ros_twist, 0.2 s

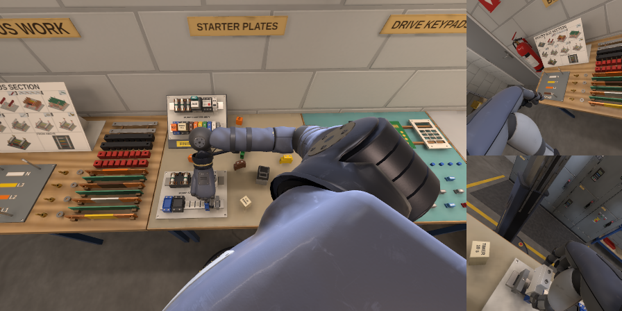R 320 -155 95, 0 0 -100, -74 68 0, 30, tips 15 16 124, 15 77 125, 7 45 62, -10 43 56, -22 42 51. L 494 359 431, 0 0 -100, -100 0 0, 96, tips 15 12 123, 21 -106 124, 4 -106 125, -13 -107 122, -28 -104 102. Base. Head -44 57. Camera 100 -48 728, 39 -37 -84, -69 -72 0

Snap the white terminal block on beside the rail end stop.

right_twist: {linear: {x: 0.004, y: 0.011, z: -0.104}, angular: {x: -0.05, y: 0.02, z: -0.02}}
right_gripper: {position: 0.015}
right_thumb: {thumb_x: 0.000, thumb_y: 0.000, thumb_z: 0.000}
right_index: {index_x: 0.000, index_y: 0.000, index_z: 0.000}
right_middle: {middle_x: 0.000, middle_y: 0.000, middle_z: 0.000}
right_ring: {ring_x: 0.000, ring_y: 0.000, ring_z: 0.000}
right_little: {little_x: 0.000, little_y: 0.000, little_z: 0.000}
left_twist: {linear: {x: 0.000, y: 0.000, z: 0.000}, angular: {x: 0.00, y: 0.00, z: 0.00}}
left_gripper: {position: 0.096}
left_thumb: {thumb_x: 0.000, thumb_y: 0.000, thumb_z: 0.000}
left_index: {index_x: 0.000, index_y: 0.000, index_z: 0.000}
left_middle: {middle_x: 0.000, middle_y: 0.000, middle_z: 0.000}
left_ring: {ring_x: 0.000, ring_y: 0.000, ring_z: 0.000}
left_little: {little_x: 0.000, little_y: 0.000, little_z: 0.000}
cmd_vel: {linear: {x: 0.000, y: 0.000}, angular: {z: 0.00}}
head: {pan: 0.00, tilt: 0.00}
